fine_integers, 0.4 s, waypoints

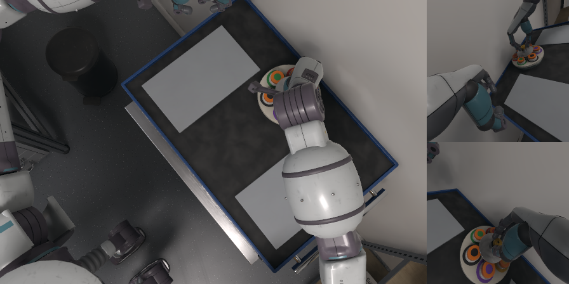R 838 75 107, 0 1 -100, 95 32 0, 15, tips 21 41 153, 34 76 155, 8 77 154. L 773 376 155, 0 1 -100, -82 58 0, 25, tips 24 -27 133, 25 -90 135, 9 -54 93. Base. Camera 486 -25 1042, 10 13 -99, 77 -63 0
83808,7463,10678,-18293,-25420,-84,1477,2119,4104,15267,3449,7575,15454,842,7667,15403,77259,37552,15491,-14427,27846,44,2506,2425,-2654,13330,2500,-9020,13498,856,-5379,9268,0,0,0

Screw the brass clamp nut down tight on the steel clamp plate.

83907,7733,10670,-27233,-15664,-84,98,2299,5174,14968,3298,6906,15239,825,7089,15190,77254,37611,15440,-14441,27859,63,2490,2414,-2600,13331,2569,-9003,13487,858,-5413,9223,4,16,-1
